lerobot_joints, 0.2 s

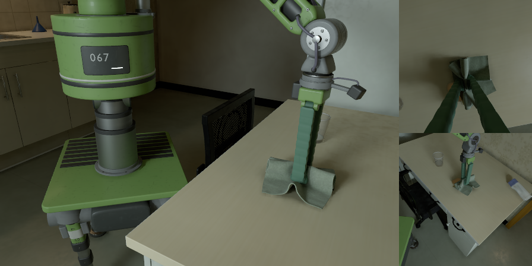R joints -38 83 45 0 52 -2, 657 458 775, 0 0 -100, 65 -76 0, 6. Torso joints 103. Camera 1231 52 1157, -89 22 -39, 24 97 1
{"j1.pos": -38.0, "j2.pos": 83.0, "j3.pos": 45.3, "j4.pos": -0.3, "j5.pos": 51.7, "j6.pos": -2.2, "grip.pos": 4, "t1.pos": 103.5}

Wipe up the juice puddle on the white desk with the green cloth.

{"j1.pos": -39.8, "j2.pos": 83.2, "j3.pos": 45.0, "j4.pos": 0.0, "j5.pos": 51.8, "j6.pos": -0.6, "grip.pos": 3, "t1.pos": 103.3}
